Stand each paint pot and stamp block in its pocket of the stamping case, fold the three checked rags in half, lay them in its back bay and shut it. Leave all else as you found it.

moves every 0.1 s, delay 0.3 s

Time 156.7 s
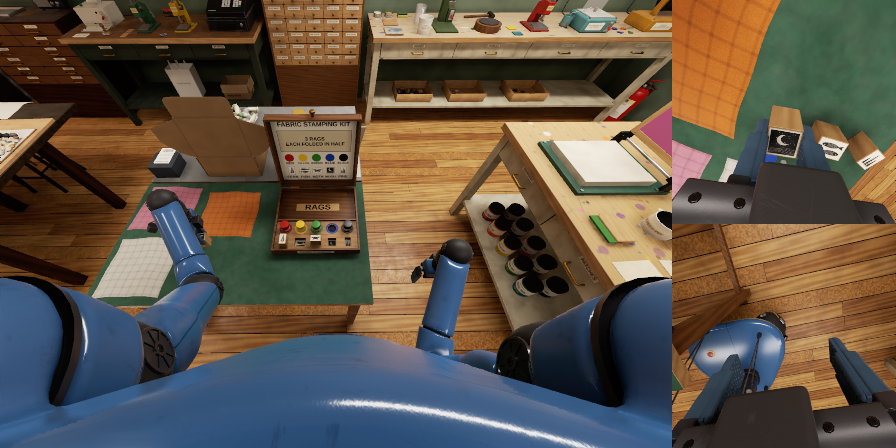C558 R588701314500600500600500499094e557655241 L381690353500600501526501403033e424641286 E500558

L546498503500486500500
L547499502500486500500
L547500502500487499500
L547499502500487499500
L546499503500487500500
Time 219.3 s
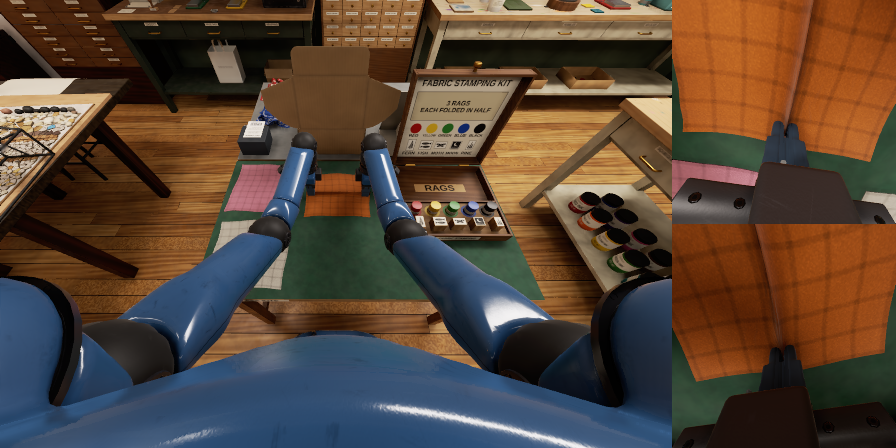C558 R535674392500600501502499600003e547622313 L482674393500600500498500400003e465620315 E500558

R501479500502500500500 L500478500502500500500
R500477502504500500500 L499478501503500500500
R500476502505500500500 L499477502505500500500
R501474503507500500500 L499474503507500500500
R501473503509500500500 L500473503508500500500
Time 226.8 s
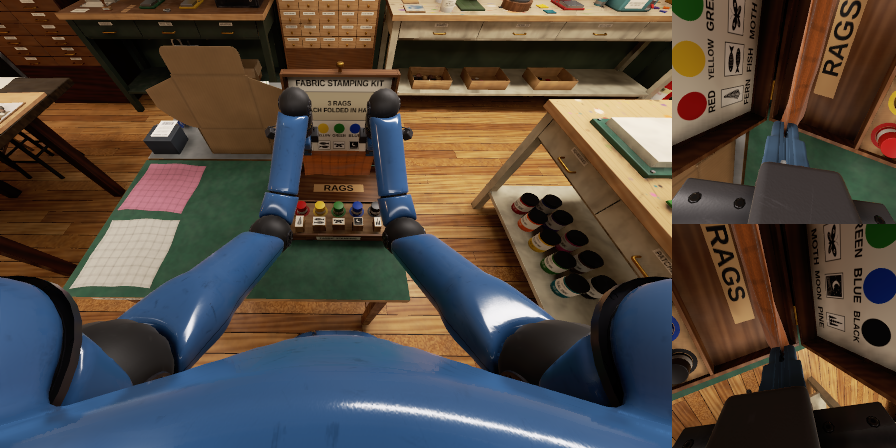C558 R535633403501593538502462593003e546621314 L482633404501593537498537407003e466620316 E500558

hold
R500502505 L500502505
R500505511 L500505511
R501509519 L500510518
R501513525 L501513523
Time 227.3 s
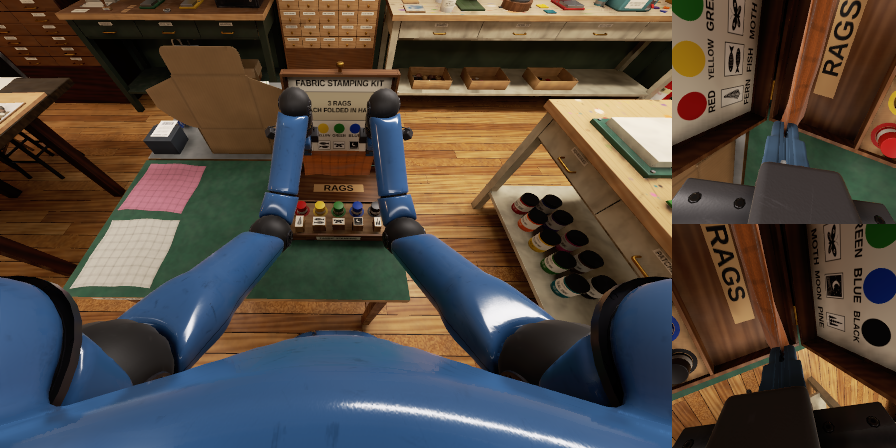C558 R535634404501593538502462593003e546621314 L482634405501593538498538407003e466619316 E500558

R501515525500499500500 L501514524500499500500
R501514521 L500515521
R501514513 L500515513
R500515504 L500514504
R500514497 L500514497501500500500
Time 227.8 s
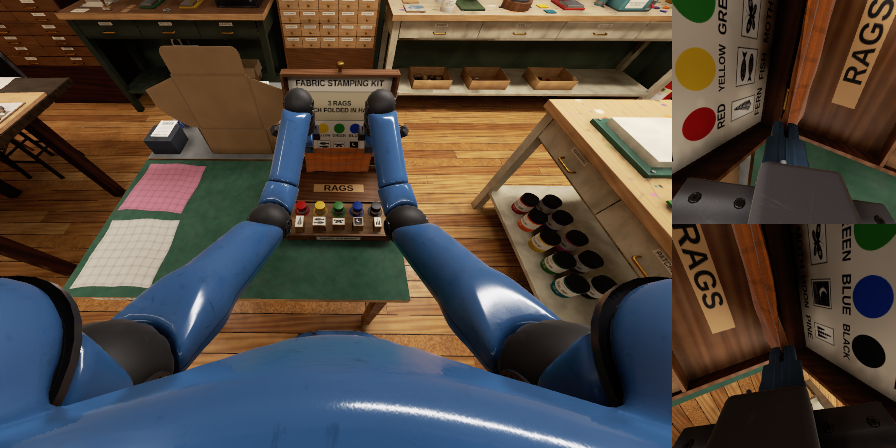C558 R535641415501593537501463593003e546613319 L482641416501593537498537407003e466612321 E500558

R500513492 L500513492
R500511489 L500511489
R500510486 L500510486
R500510485 L500510485
R500510485 L499511485
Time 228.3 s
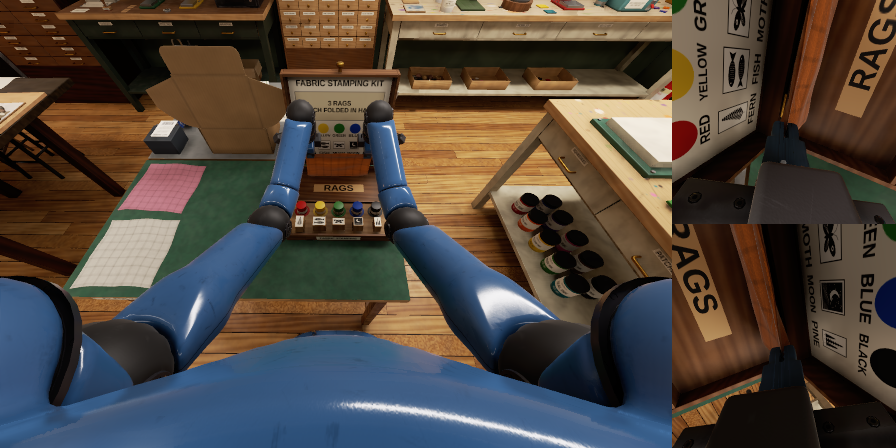C558 R536648414501593538501462593003e547618317 L482648415501593538498538407003e466617318 E500558

R500511485 L499511485
R500513484 L500512484
R500513484 L500513484
R500513485 L500513485
R500513485 L500513485
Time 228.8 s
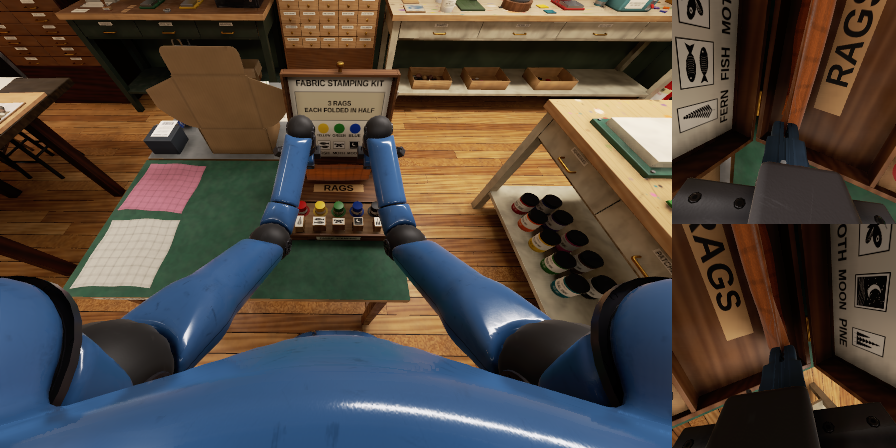C558 R535655406501593538501462593003e547626309 L482654407501593538498538407003e465626311 E500558

R499512485 L500513485
R499512485 L500512485
R500512486 L499512486
R500512486 L499512487
R500512487 L500512487
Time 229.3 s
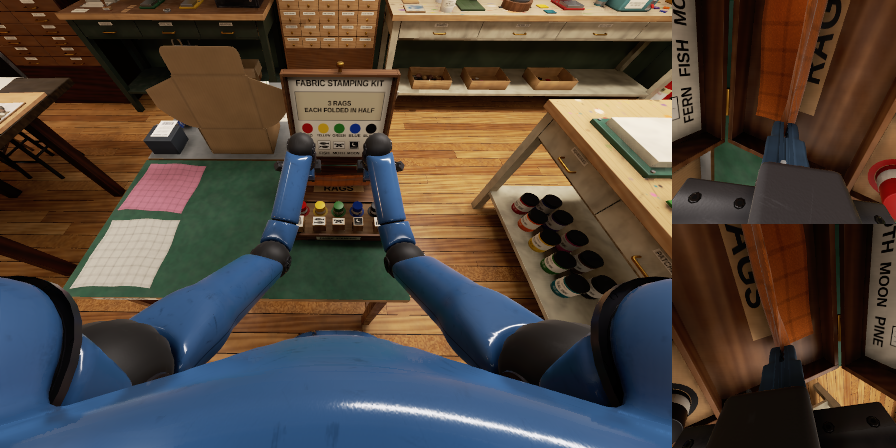C558 R535662398501593538501462593003e548634301 L482662399501593538498538407003e464633303 E500558

R500512487 L500511487
R500510488 L500510488
R500508489 L500509489
R500507491 L500507491
R500505493 L500505493
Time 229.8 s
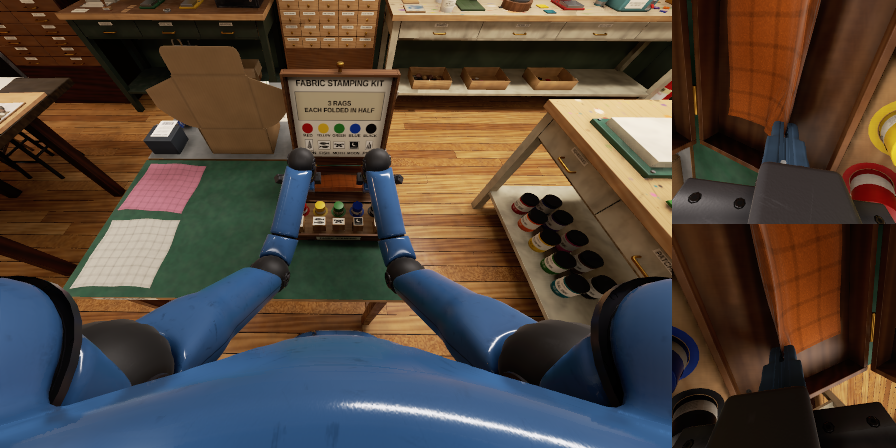C558 R535668391501593538501462593003e548639294 L482668392501593538498538407003e463639296 E500558

R500503496 L500503495
R500501498
hold
L500500500
hold
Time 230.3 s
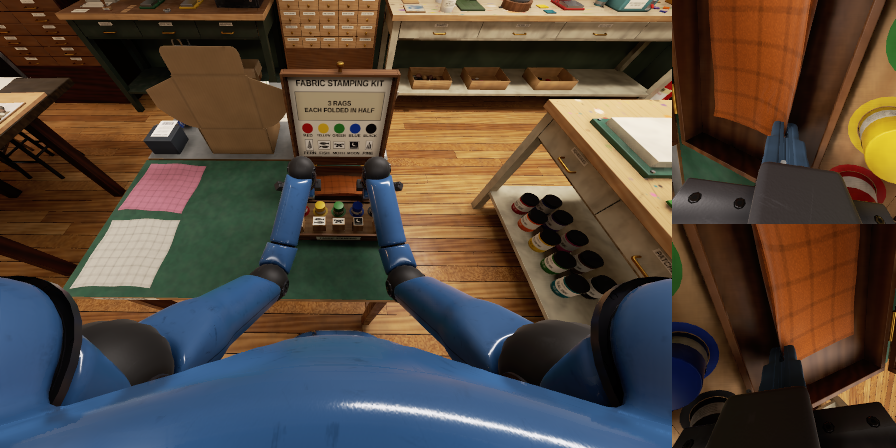C558 R535671387501593538501462593003e549641291 L482671388501593538498538407003e462641293 E500558

R500500500500500500515 L500500500500500500515
hold
hold
hold
hold
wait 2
